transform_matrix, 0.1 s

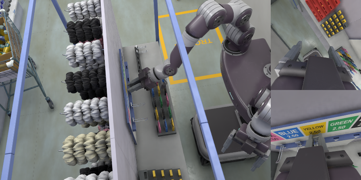R 616 -35 248, 86 1 -50, 1 -100 -1, 20. L 272 397 391, 28 27 -92, 71 -71 0, 94. Base. Camera 551 585 1246, 4 -51 -86, -99 12 -12
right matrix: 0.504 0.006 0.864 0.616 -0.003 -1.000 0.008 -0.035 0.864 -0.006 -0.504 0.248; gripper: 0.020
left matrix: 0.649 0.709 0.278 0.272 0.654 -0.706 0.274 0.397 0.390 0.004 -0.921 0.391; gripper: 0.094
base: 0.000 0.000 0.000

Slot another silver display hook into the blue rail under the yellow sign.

right matrix: 0.502 0.005 0.865 0.618 -0.004 -1.000 0.007 -0.035 0.865 -0.007 -0.502 0.243; gripper: 0.012
left matrix: 0.648 0.709 0.278 0.272 0.654 -0.706 0.273 0.397 0.390 0.005 -0.921 0.391
